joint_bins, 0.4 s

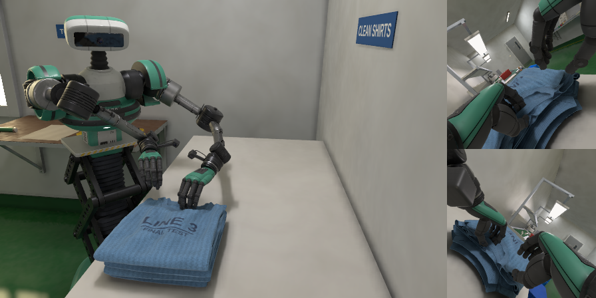R joints 102 -2 -126 111 38 -116 143, 442 -4 112, 55 -26 -79, 72 -34 61, 31, tips 15 24 124, 21 70 126, 4 70 125, -13 71 122, -27 72 109. L joints 55 38 -63 81 115 -39 -65, 554 31 65, 14 -44 -89, -28 84 -46, 14, tips 16 -34 123, 21 -62 124, 4 -65 124, -13 -62 122, -28 -64 109. Torso joints 264. Base. Camera 1367 -512 589, -72 62 -32, 65 76 0

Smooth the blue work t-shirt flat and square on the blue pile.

128 128 128 128 128 128 128 82 128 128 128 128 128 128 128 128 128 128 128 128 128 128 128 159 121 100 127 89 116 182 3 128 130 130 128 127 129 128 128 129 128 129 128 128 129 128 128 128 128 128
